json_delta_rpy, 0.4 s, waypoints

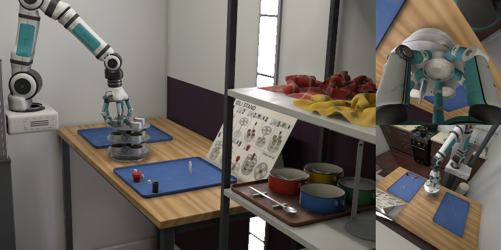R 406 -139 175, 6 1 -100, 12 99 2, 51, tips 0 -33 146, 32 -10 146, 20 28 146, -20 28 146, -32 -10 146. Base. Camera -348 -2233 707, 45 86 -24, 89 -46 2

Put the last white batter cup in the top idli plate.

{"arm": {"position": {"x": 0.0, "y": 0.0, "z": -6.0}, "rotation": {"roll": -0.1, "pitch": 0.4, "yaw": -0.6}, "grip": 0.35, "thumb": {"thumb_x": 0.0, "thumb_y": -2.8, "thumb_z": 0.3}, "index": {"index_x": 2.4, "index_y": -0.5, "index_z": 0.5}, "middle": {"middle_x": 1.5, "middle_y": 1.9, "middle_z": 0.0}, "ring": {"ring_x": -1.4, "ring_y": 1.4, "ring_z": 0.0}, "little": {"little_x": -2.4, "little_y": -0.5, "little_z": 0.5}}, "base": {"forward": -0.1, "left": 0.3, "turn_left": 0.0}}
